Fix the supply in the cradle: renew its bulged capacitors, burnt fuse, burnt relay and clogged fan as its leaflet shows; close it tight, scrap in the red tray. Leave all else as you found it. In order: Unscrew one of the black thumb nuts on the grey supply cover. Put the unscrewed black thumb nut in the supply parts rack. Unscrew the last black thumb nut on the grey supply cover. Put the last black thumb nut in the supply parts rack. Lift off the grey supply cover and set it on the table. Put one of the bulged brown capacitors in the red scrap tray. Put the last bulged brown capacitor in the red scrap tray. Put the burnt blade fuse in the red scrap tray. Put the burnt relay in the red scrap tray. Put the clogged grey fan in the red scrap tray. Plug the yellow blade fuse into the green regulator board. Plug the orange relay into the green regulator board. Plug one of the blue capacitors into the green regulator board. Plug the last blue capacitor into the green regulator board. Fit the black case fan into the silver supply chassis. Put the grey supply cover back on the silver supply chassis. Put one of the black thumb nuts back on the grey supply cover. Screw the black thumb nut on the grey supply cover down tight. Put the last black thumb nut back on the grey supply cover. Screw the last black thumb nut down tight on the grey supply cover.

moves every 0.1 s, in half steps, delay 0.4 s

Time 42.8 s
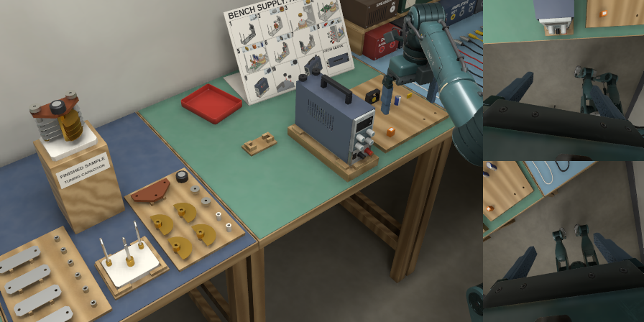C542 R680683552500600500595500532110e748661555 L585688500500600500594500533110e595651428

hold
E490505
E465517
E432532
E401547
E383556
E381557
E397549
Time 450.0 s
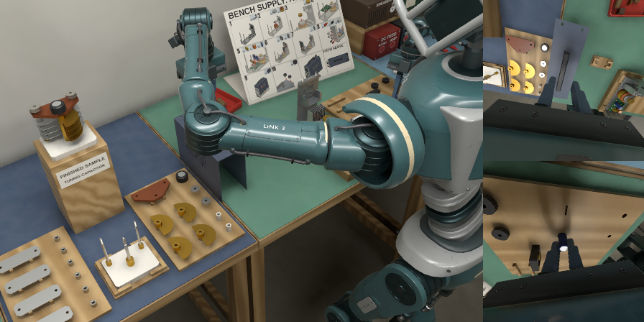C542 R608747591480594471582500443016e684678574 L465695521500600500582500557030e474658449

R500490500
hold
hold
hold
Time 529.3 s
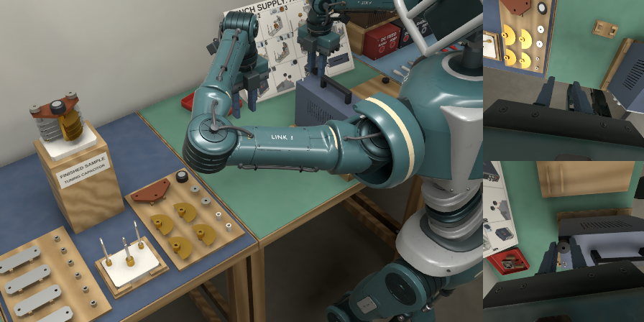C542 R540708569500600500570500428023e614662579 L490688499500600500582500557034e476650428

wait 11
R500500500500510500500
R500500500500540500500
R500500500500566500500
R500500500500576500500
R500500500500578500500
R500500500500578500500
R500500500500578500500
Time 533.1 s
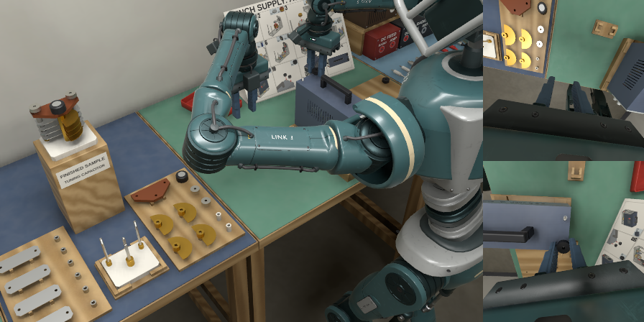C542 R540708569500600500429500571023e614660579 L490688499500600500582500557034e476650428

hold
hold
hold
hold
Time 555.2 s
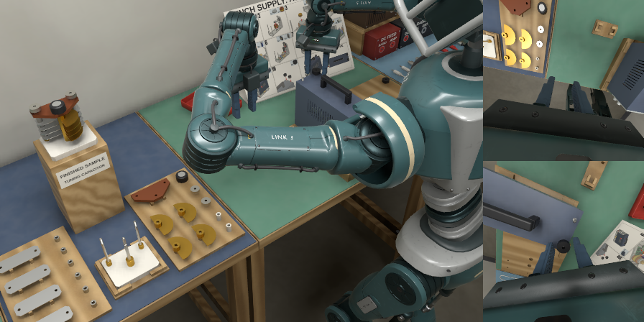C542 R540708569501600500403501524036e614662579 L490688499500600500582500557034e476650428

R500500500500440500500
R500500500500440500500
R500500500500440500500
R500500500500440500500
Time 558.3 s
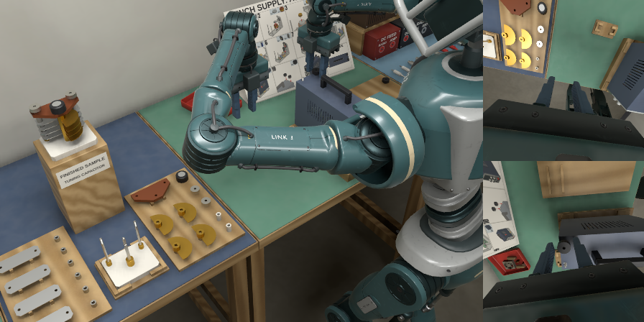C542 R540708569499600501569501428032e614663579 L490688499500600500582500557034e476650428

hold
R500500500500500500496
hold
R500500500500500500496
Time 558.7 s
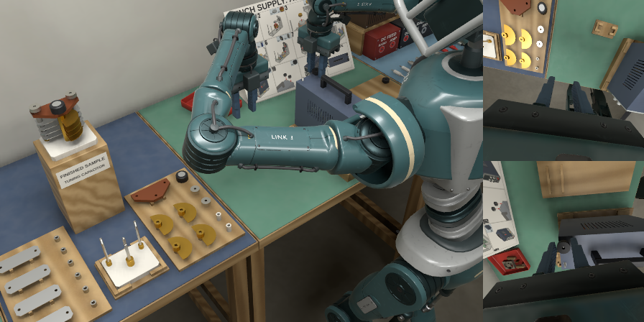C542 R540708569499600501569501428024e614663579 L490688499500600500582500557034e476650428

R500500500500500500505
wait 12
R500500500500510500500
R500500500500540500500
R500500500500566500500
R500500500500578500500
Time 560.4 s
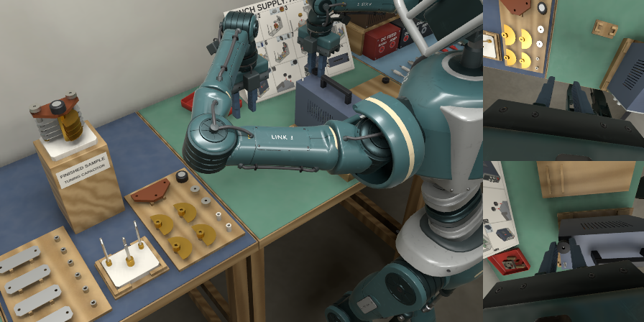C542 R540708569499600501569501428023e614663579 L490688499500600500582500557034e476650428

R500500500500578500500
R500500500500578500500
R498500499500578500500
R498500499500578500500
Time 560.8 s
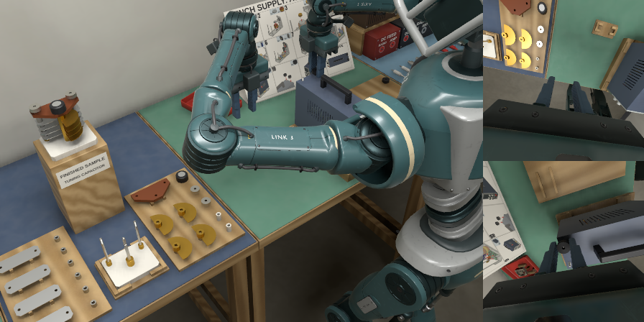C542 R540708569500600501540501408023e614663579 L490688499500600500582500557034e476650428

R498500499500578500500
R500500500500578500500
R500500500500578500500
R500500500500580500500
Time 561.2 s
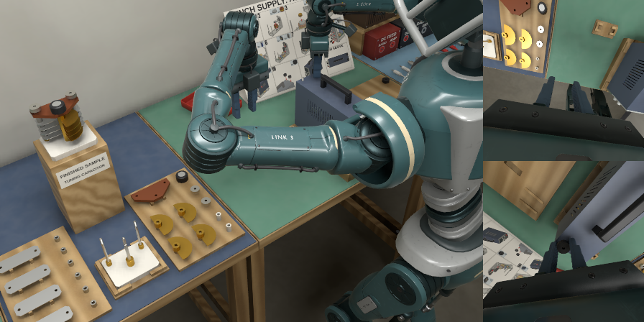C542 R540708569501600501482501402023e613663579 L490688499500600500582500557034e476650428

R500500500500580500500
R500500500502578501500
R500500500502578501500
R500500500500578500500
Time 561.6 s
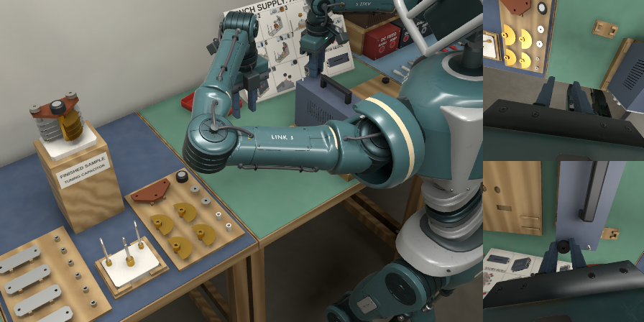C542 R540708569501600501429501429023e613663579 L490688499500600500582500557034e476650428

R500500500500578500500
R500500500500578500500
R500500500500578500500
R500500500500578500500
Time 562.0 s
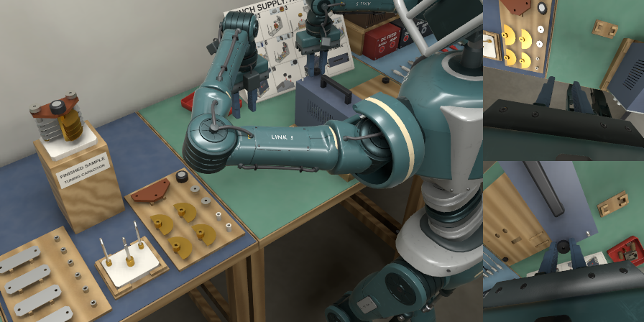C542 R540708569501600501402501481023e613662579 L490688499500600500582500557034e476650428

R500500500500578500500
R500500500500570500500
R500500500500540500500
hold
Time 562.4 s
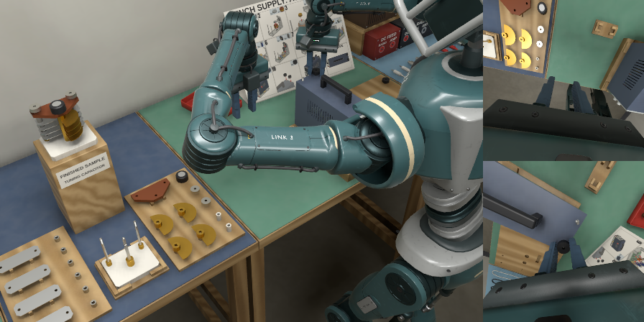C542 R540708569501600500408501540023e613662579 L490688499500600500582500557034e476650428

hold
R500500500500500500515
R500500500500500500513
hold
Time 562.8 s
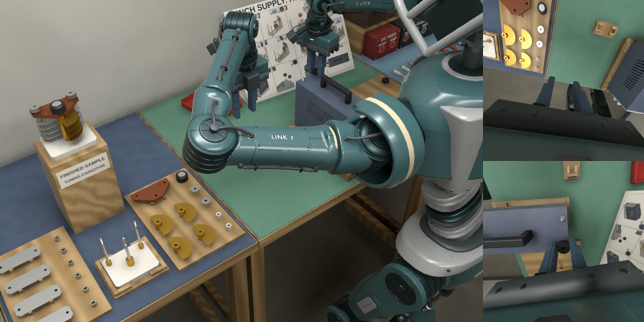C542 R540708569501600499431501572023e613662579 L490688499500600500582500557034e476650428

hold
hold
hold
hold
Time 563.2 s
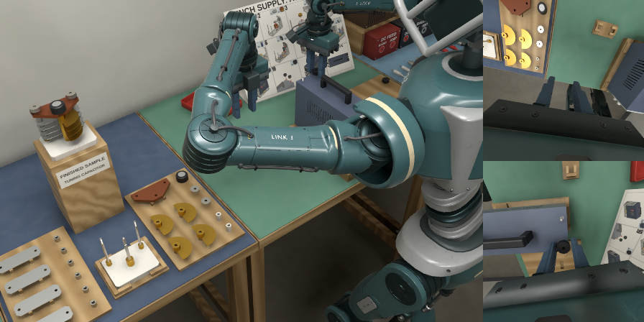C542 R540708569501600499431501572036e613662579 L490688499500600500582500557034e476650428

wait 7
R500500500500492500500
R500500500500470500500
R500500500500448500500
R500500500500440500500
R500500500500440500500
R500500500500440500500
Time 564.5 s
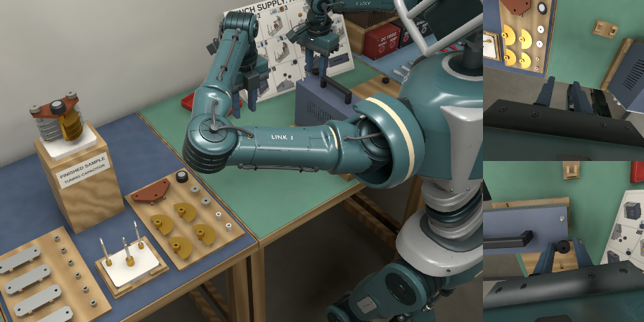C542 R540708569501600499427501568036e613662579 L490688499500600500582500557034e476650428

R502500501500438500500
R502500501500438500500
R500500500500440500500
R500500500500440500500
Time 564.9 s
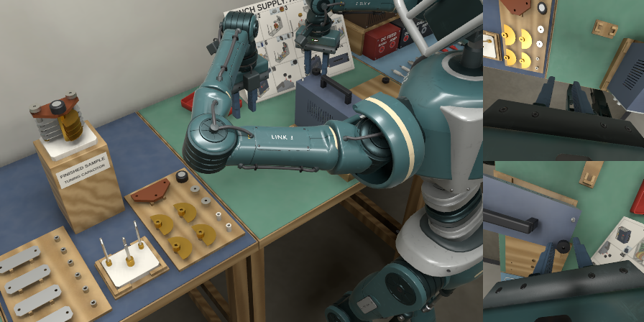C542 R540708569501600500405501530036e613662579 L490688499500600500582500557034e476650428

R500500500500440500500
R500500500500440500500
R500500500500440500500
R500500500500438500500
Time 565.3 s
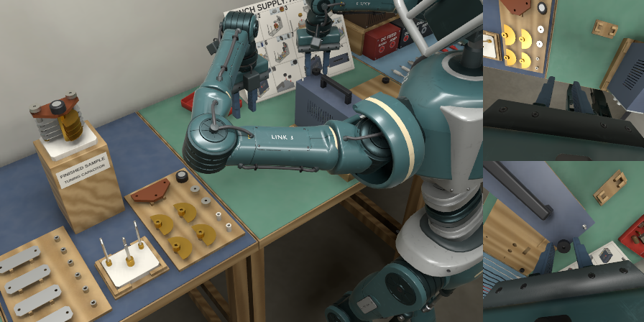C542 R540708569501600500401501484036e613663579 L490688499500600500582500557034e476650428

R500500500500438500500
R500500500500440500500
R499500502500440500500
R499500502500440500500
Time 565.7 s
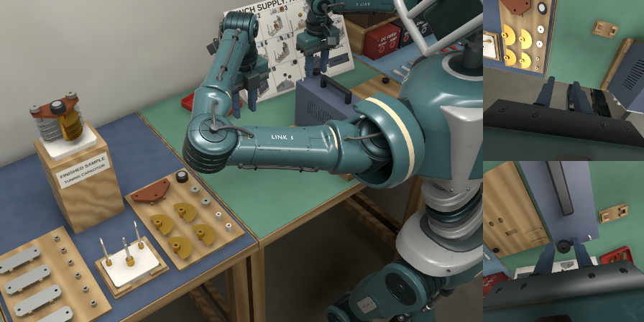C542 R540708569501600501419502441036e613663579 L490688499500600500582500557034e476650428

R500500500500440500500
R500500500500440500500
R500500500500440500500
R500500500500438500500
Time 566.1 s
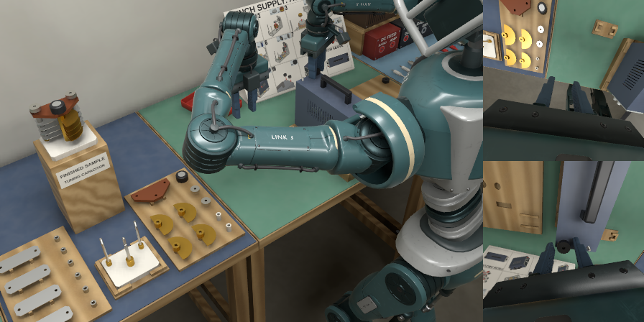C542 R540708569501600501454502411036e613663579 L490688499500600500582500557034e476650428

R500500500500438500500
R500500500500440500500
R500500500500440500500
R499500502500440500500
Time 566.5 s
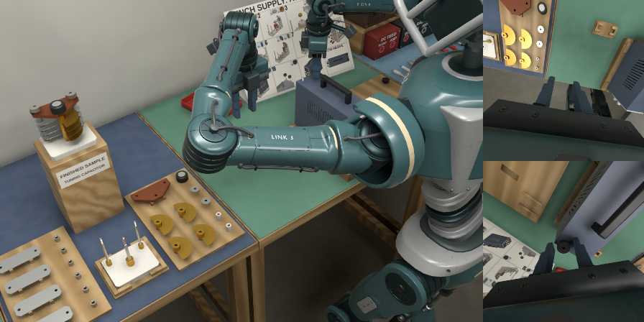C542 R540708569500600502499502400036e614663579 L490688499500600500582500557034e476650428

R499500502500440500500
R500500500500448500500
R500500500500470500500
R500500500
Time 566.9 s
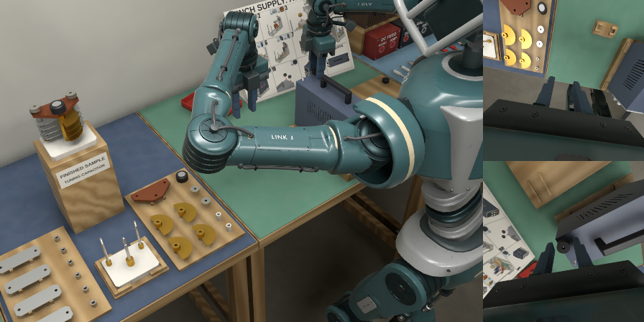C542 R540708569499600502544502410036e614663579 L490688499500600500582500557034e476650428

hold
hold
R501500498
hold
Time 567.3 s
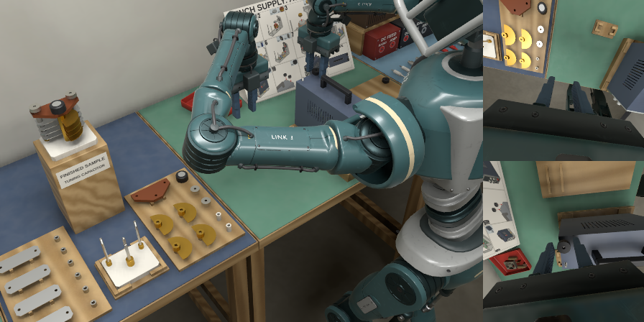C542 R540708569499600501569502428036e614663579 L490688499500600500582500557034e476650428

hold
R500500500500500500496
hold
R500500500500500500496
R500500500500500500496
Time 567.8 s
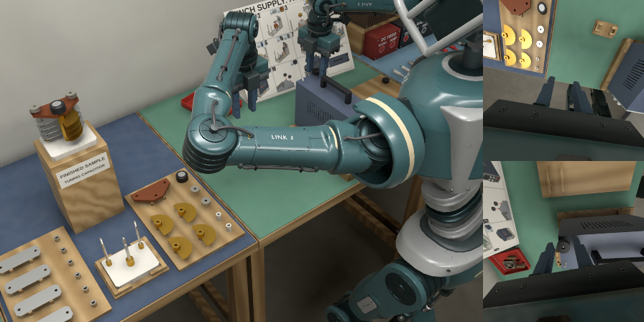C542 R540708569499600501569502428036e614663579 L490688499500600500582500557034e476650428

R500500500500500500496
R500500500500500500496
R500500500500500500496
R500500500500500500496
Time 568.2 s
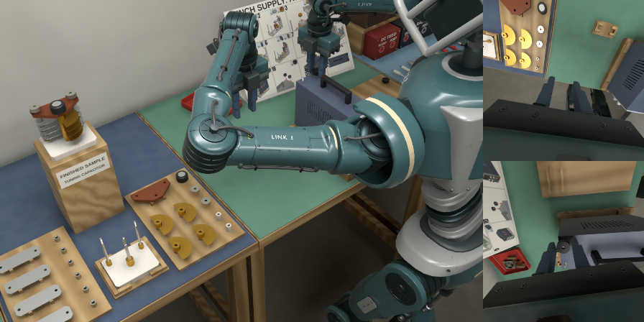C542 R540708569499600501569502428028e614663579 L490688499500600500582500557034e476650428

hold
R500500500500500500496
hold
R500500500500500500505
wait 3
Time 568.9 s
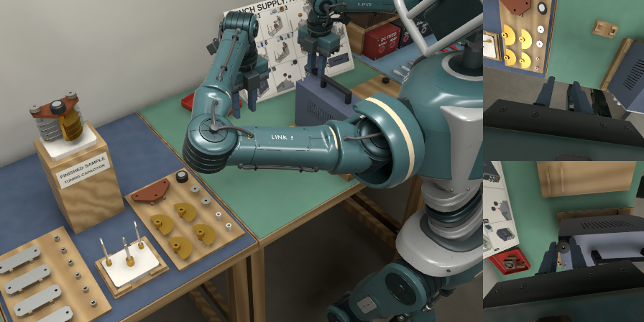C542 R540708569499600501569502428023e614663579 L490688499500600500582500557034e476650428

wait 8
R500500500500510500500
R500500500500540500500
R500500500500566500500
R500500500500576500500
R500500500500578500500
R500500500500578500500
R500500500500578500500
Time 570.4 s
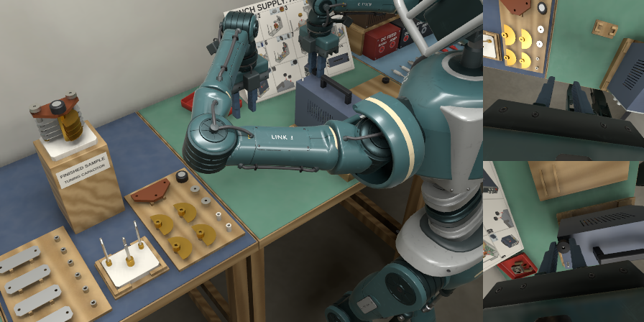C542 R540708569499600502547502412023e614663579 L490688499500600500582500557034e476650428

R500500500500580500500
R500500500500580500500
R500500500500578500500
R500500500500578500500
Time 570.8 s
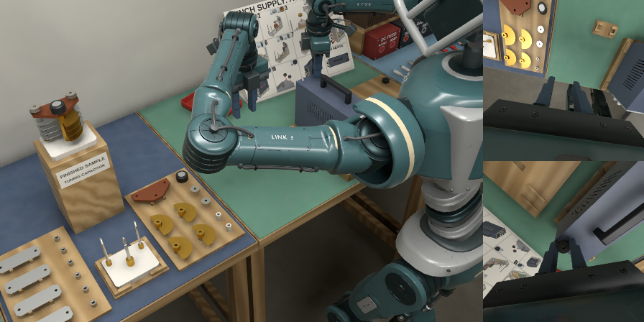C542 R540708569500600502489502401023e614663579 L490688499500600500582500557034e476650428

R500500500500578500500
R500500500500578500500
R500500500500578500500
R500500500500578500500
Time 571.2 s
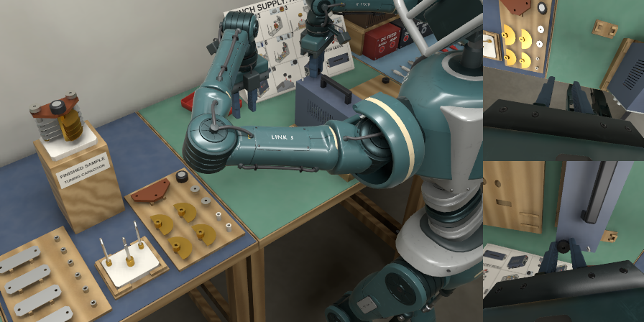C542 R540708569501600501435502424023e613663579 L490688499500600500582500557034e476650428

R500500500500578500500
R500500500500578500500
R500500500502578501500
R500500500502578501500
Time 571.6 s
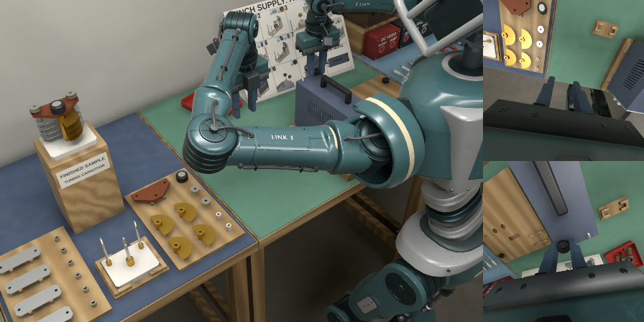C542 R540708569502600500403502474023e613663579 L490688499500600500582500557034e476650428

R500500500500580500500
R500500500500580500500
R500500500500568500500
R500500500500538500500
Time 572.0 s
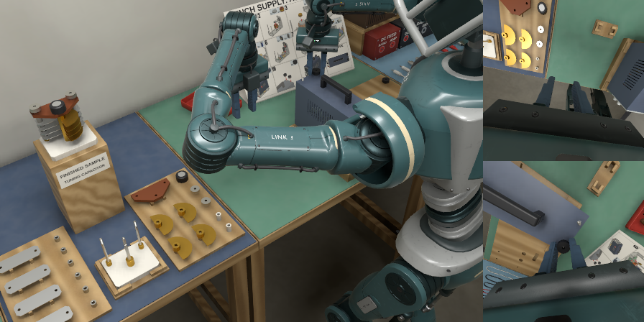C542 R540708569501600500406501533023e613663579 L490688499500600500582500557034e476650428

hold
hold
R500500500500500500515
R500500500500500500513
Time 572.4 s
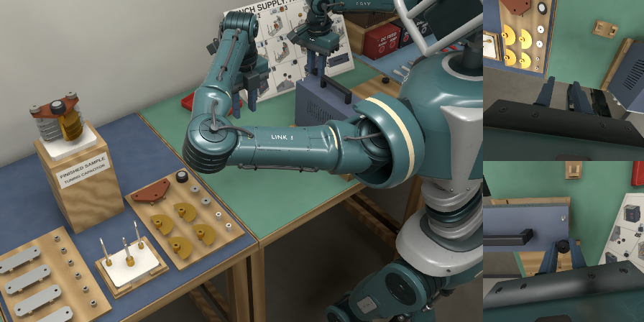C542 R540708569501600499430501572023e613663579 L490688499500600500582500557034e476650428

hold
hold
hold
hold
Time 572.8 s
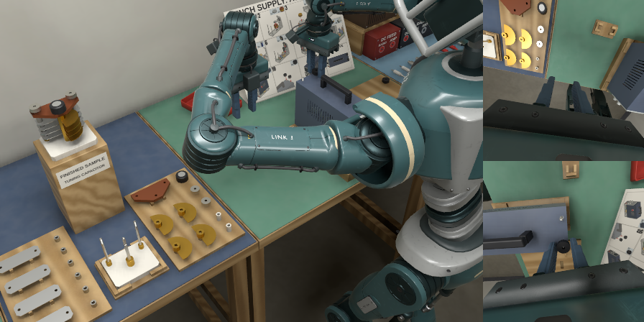C542 R540708569501600499431501572036e613663579 L490688499500600500582500557034e476650428

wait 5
R500500500500492500500
R500500500500470500500
R500500500500448500500
R500500500500440500500
R500500500500440500500
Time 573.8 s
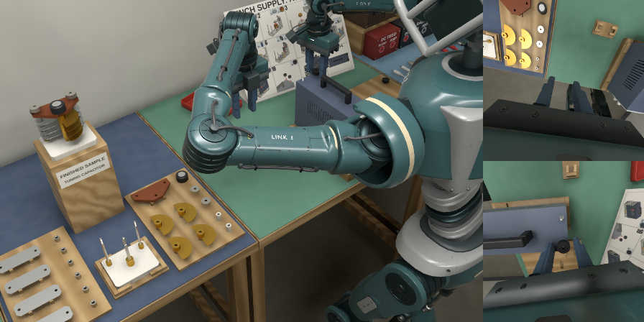C542 R540708569501600499429501571036e613663579 L490688499500600500582500557034e476650428

R500500500500440500500
R500500500500438500500
R500500500500438500500
R501500498500440500500
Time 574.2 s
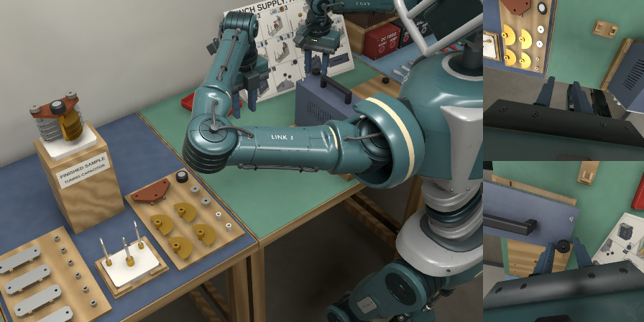C542 R540708569501600500407501535036e613663579 L490688499500600500582500557034e476650428

R500500500500440500500
R502500501500440500500
R500500500500440500500
R499500502500440500500
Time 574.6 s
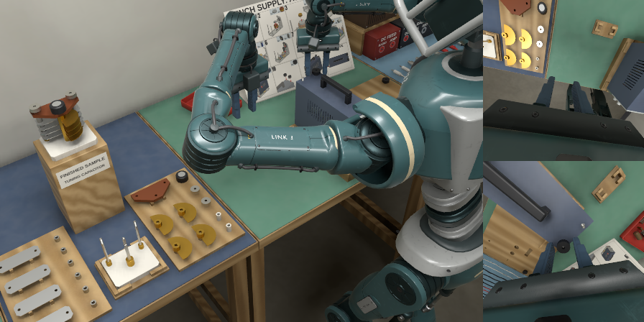C542 R540708569501600501401501489036e613663579 L490688499500600500582500557034e476650428

R499500502500440500500
R500500500500438500500
R500500500500438500500
R500500500500440500500
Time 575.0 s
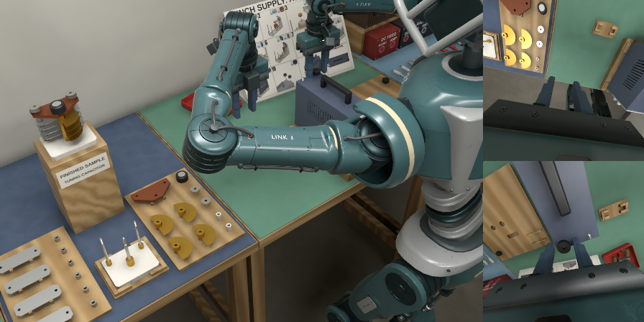C542 R540708569501600501416501446036e613663579 L490688499500600500582500557034e476650428

R500500500500440500500
R500500500500440500500
R499500502500440500500
R499500502500440500500
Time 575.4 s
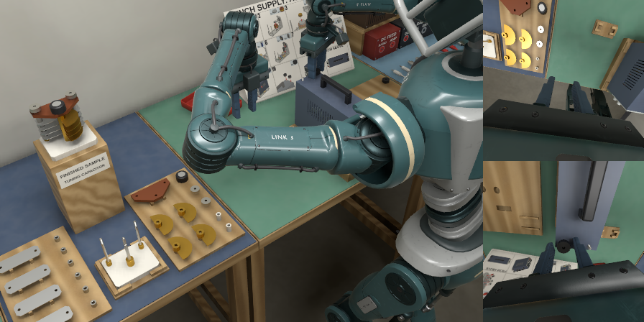C542 R540708569500600501449501414036e614663579 L490688499500600500582500557034e476650428

R500500500500440500500
R500500500500438500500
R500500500500440500500
R500500500500440500500
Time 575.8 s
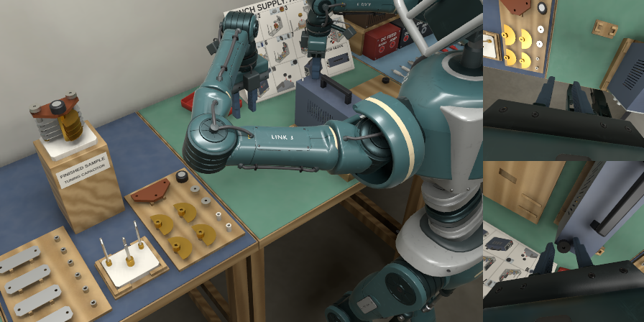C542 R540708569500600502493502400036e614663579 L490688499500600500582500557034e476650428

R500500500500440500500
R500500500500440500500
R500500500500446500500
R500500500500470500500
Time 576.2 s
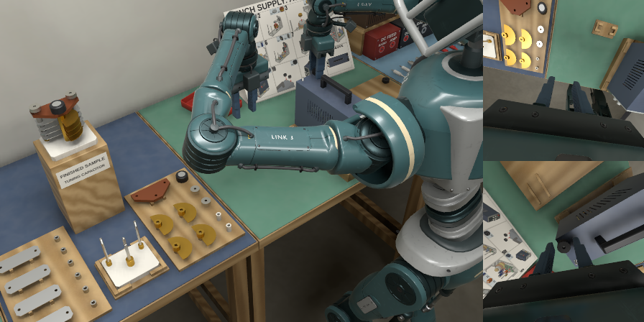C542 R540708569499600501539502408036e614663579 L490688499500600500582500557034e476650428

hold
hold
hold
R501500498
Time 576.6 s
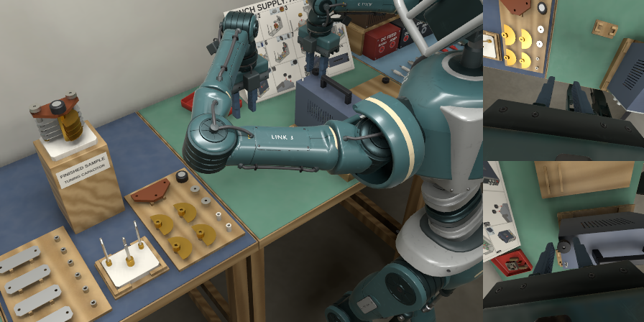C542 R540708569499600501569502428036e614664579 L490688499500600500582500557034e476650428

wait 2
R500500500500500500496
hold
R500500500500500500496
R500500500500500500496
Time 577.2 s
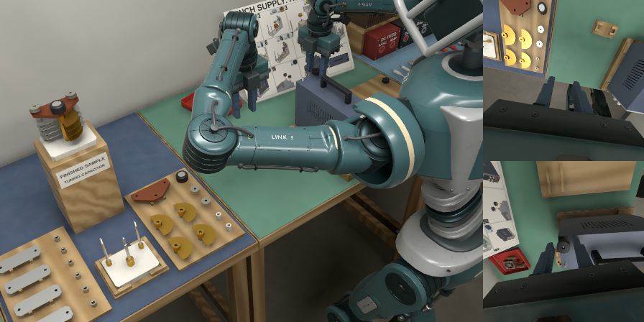C542 R540708569499600501569502427036e614664579 L490688499500600500582500557034e476650428

hold
R500500500500500500496
hold
R500500500500500500496
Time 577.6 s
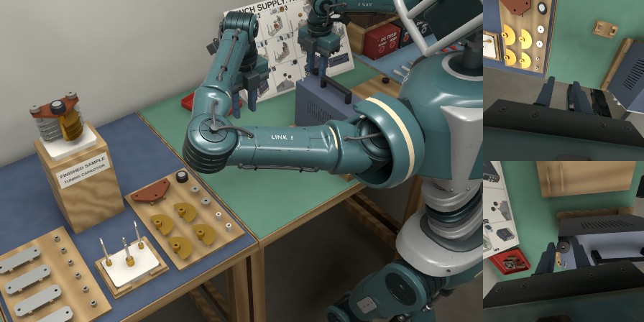C542 R540708569499600501569502428028e614664579 L490688499500600500582500557034e476650428

hold
R500500500500500500496
R500500500500500500505
hold
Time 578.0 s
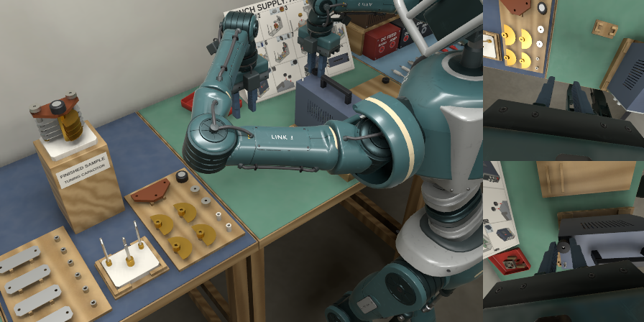C542 R540708569499600501569502428023e614664579 L490688499500600500582500557034e476650428

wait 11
R500500500500510500500
R500500500500540500500
R500500500500566500500
R500500500500576500500
R500500500500578500500
R500500500500578500500
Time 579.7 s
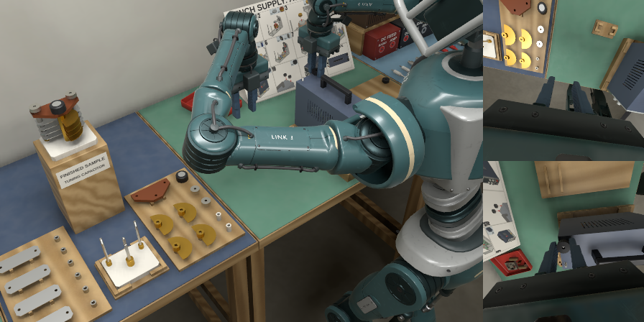C542 R540708569499600501558502419023e614664579 L490688499500600500582500557034e476650428

R500500500500578500500
R500500500500578500500
R500500500500578500500
R500500500500578500500
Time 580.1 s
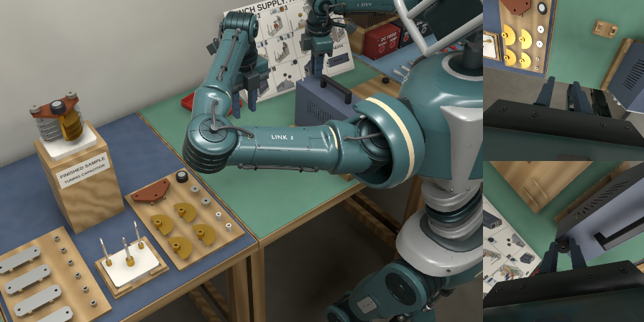C542 R540708569500600502504502400023e614663579 L490688499500600500582500557034e476650428

R500500500500578500500
R500500500500578500500
R500500500500580500500
R500500500500580500500
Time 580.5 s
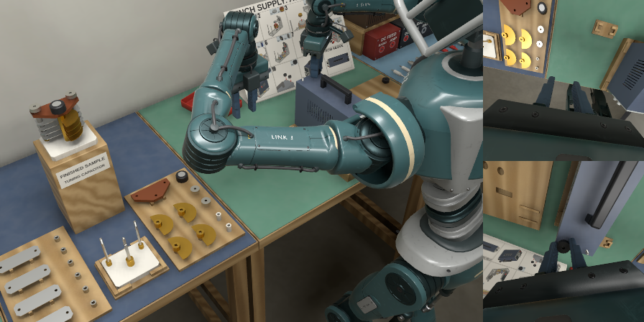C542 R540708569501600502447502415023e613663579 L490688499500600500582500557034e476650428

R500500500500578500500
R500500500500578500500
R500500500500578500500
R500500500502578501500
